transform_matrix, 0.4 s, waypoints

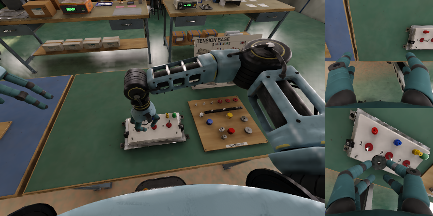R 365 28 126, -1 -1 -100, 43 -90 1, 28, tips 19 -22 130, 19 22 131, -19 17 130, -19 -17 130. L 378 363 310, 0 0 -100, 0 -100 0, 112, tips 19 66 131, 19 -66 131, -19 -66 131, -19 66 131. Base. Camera 125 -7 570, 57 -8 -82, -13 -99 0
right matrix: 0.904 0.428 -0.012 0.365 0.428 -0.904 -0.013 0.028 -0.016 0.006 -1.000 0.126; gripper: 0.028; thumb: 0.019 -0.022 0.130; index: 0.019 0.022 0.131; middle: -0.019 0.017 0.130; ring: -0.019 -0.017 0.130
left matrix: 1.000 0.000 -0.002 0.378 0.000 -1.000 0.001 0.363 -0.002 -0.001 -1.000 0.310; gripper: 0.112; thumb: 0.019 0.066 0.131; index: 0.019 -0.066 0.131; middle: -0.019 -0.066 0.131; ring: -0.019 0.066 0.131
base: 0.000 0.000 0.000

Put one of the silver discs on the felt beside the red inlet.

right matrix: 0.875 0.484 0.000 0.372 0.484 -0.875 0.000 0.065 0.000 0.000 -1.000 0.108; gripper: 0.013; thumb: 0.019 -0.019 0.129; index: 0.019 0.017 0.129; ring: -0.019 -0.018 0.130
left matrix: 1.000 0.000 -0.001 0.378 0.000 -1.000 0.001 0.362 -0.001 -0.001 -1.000 0.311
